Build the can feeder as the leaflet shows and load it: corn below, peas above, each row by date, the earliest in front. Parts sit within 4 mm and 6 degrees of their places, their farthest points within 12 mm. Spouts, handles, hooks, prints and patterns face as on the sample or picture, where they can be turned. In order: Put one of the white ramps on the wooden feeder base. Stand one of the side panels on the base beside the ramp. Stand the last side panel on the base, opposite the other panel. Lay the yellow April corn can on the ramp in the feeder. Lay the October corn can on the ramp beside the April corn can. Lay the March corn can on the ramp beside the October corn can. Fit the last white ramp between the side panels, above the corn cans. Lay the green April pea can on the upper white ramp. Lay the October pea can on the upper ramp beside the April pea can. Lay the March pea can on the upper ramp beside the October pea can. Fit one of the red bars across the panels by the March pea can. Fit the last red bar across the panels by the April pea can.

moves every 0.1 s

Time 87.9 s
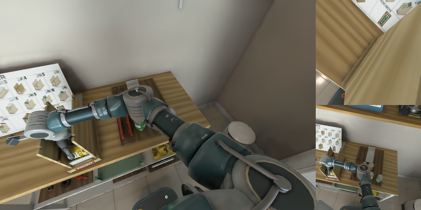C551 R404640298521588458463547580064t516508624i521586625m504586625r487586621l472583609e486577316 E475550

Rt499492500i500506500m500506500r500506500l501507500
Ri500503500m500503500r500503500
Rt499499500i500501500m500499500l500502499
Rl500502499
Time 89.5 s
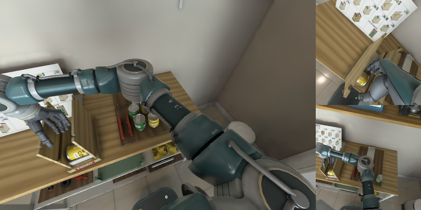C551 R404606299521589459463546581071t515503624i521590625m504590626r487590621l472592608e485554319 E475550

R514454501503496499500e509451502
R524464507505495498500e518464507
R536480515507493497500e527481514
R544493521508492496500e535489518
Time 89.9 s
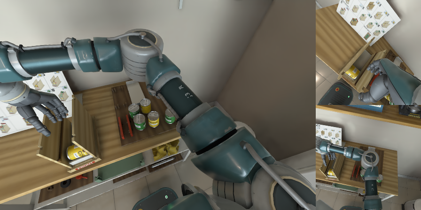C551 R414588303527591468458541581071t515503624i521590625m504590626r487590621l472592608e492538322 E475550

R550504525509492496500
R552510526509492496500
R553515526509493496500
R552517525510494495500
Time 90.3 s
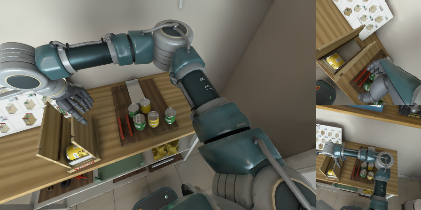C551 R436591314535592483451533581071t515503624i521590625m504590626r487590621l472592608e511537330 E475550

R551519525510495495500e543501511
R550521525510496495500e542501508
R549523525511497495500e541504506
R549524524512498495500e539507504
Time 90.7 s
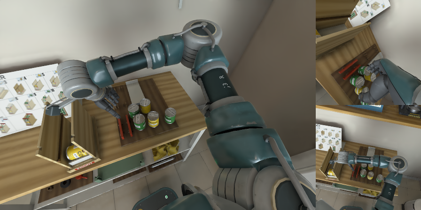C551 R458600326541591500448524582071t515503624i521590625m504590626r487590621l472592608e529538334 E475550

R548526523513500495500e535507502
R548529522513502494500
R545533520514503493500
R541536518515504493500
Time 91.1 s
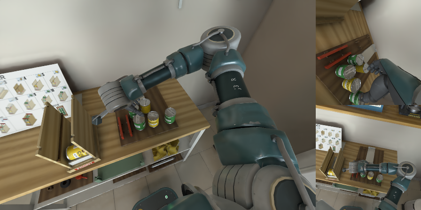C551 R479612337549586516451512586071t515503624i521590625m504590626r487590621l472592608e543542335 E475550

R533536514514505493500
R526533510512505493500e496516502
R516526506509504494500
R508517503506503496500
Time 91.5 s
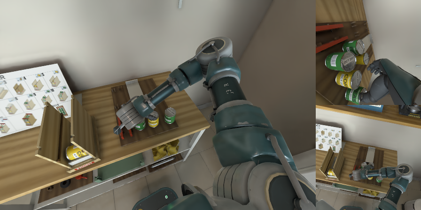C551 R490625342557578526456502590071t515503624i521590625m504590626r487590621l472592608e542550335 E475550

R503508500
hold
hold
R499499499
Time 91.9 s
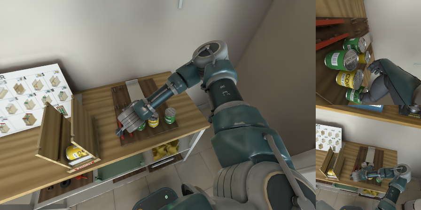C551 R492628343559575528458499591071t515503624i521590625m504590626r487590621l472592608e541551335 E475550

hold
hold
R498499499
hold
hold
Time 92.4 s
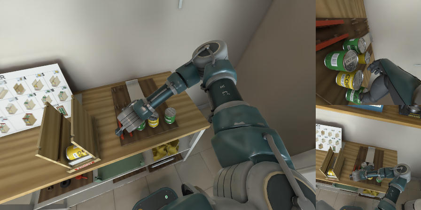C551 R492628343559576528458499591071t515503624i521590625m504590626r487590621l472592608e541551335 E475550

R499500498
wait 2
R500503499t500496500i500505500m500505500r500505500l500504498
R500509499
R500517498
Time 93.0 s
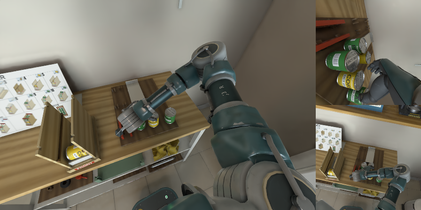C551 R491630343559576528458500591078t515501624i521593626m504593626r487594622l473592608e541553336 E475550

R500523498500501500500
R501524499
R500522499e495512500
R500516498e496507500
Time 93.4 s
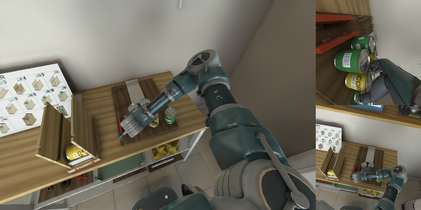C551 R492639343560576527459500591080t515500624i521594625m504594626r487595622l473592608e538559336 E475550

R499509498
hold
R500501499
hold
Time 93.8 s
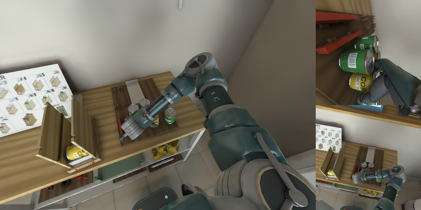C551 R492643343559576527459500591080t515500624i521594625m504594626r487595622l473592608e538561336 E475550

hold
Rt500503500i500497500m500498500r500497500l499496501
Rt500505500i500495500m500495500r500495500l499494501
Rt500505500r500495500
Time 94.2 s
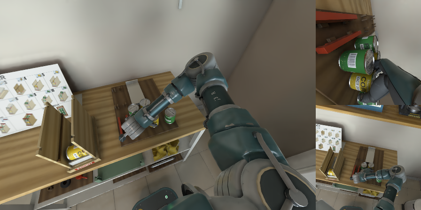C551 R492642343559576527459500591073t515503624i521591625m504591626r487592621l473584610e538560336 E475550

Rt500505500i500495500m500495500r500495500l499500499
Rt500505500i500495500m500495500r500495500l499502498
Rt500505500i500495500m500495500r500495500
Rt500505500i500495500m500495500r500495500l500507498
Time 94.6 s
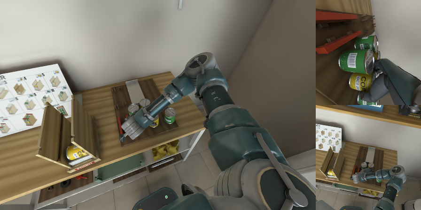C551 R492642343559576527459500591063t515508624i521585625m504586626r487586621l473584610e538560336 E475550

Rt499500500i500495500m500495500r500495500
Rt499500500i499500500m500500499r500495500l500503500
Rt500515499i500494500m500497499r500496500l500499500
Rt502532495i500487499m500494499
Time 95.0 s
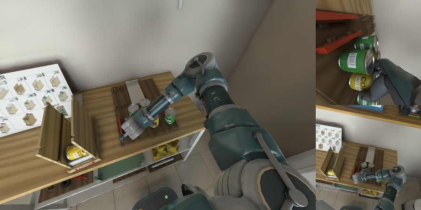C551 R492642343559576527459500591060t515509624i521583625m504584625r487580622l472590609e538560335 E475550

Rt503541490i500480497m500490498r500495499l500498501
Rt503538491m501489498r501494499l500497501
R499497498t503539490i499477496m501486498
R499494498l500499500
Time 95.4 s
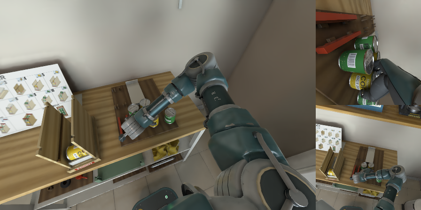C551 R492642343559576527459500591057t517512625i521583625m504584625r488580621l472586610e538560335 E475550

R500487499
R500479499
R499471499
R499465500499501501500
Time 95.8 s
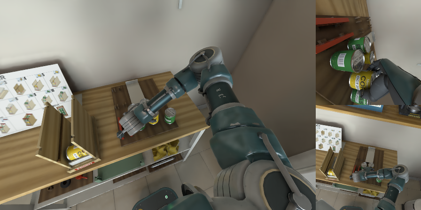C551 R492632343559576527459500591057t517511625i521583625m504583625r488580621l472587610e540556335 E475550

R500464504495503503500e518474498
R500466510491505506500
R502470521486507511500
R505476531482508515500t500539490m500488498l500499500
